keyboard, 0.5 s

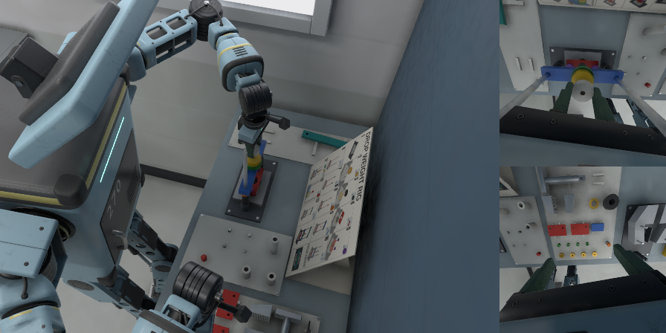R -88 928 253, 0 100 0, -9 0 -100, 110. L 17 970 759, -1 100 0, -43 0 -90, 36. Base. Camera 1182, 0 81 58, 100 -1 0

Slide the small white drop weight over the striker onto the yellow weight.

L> f3 x10
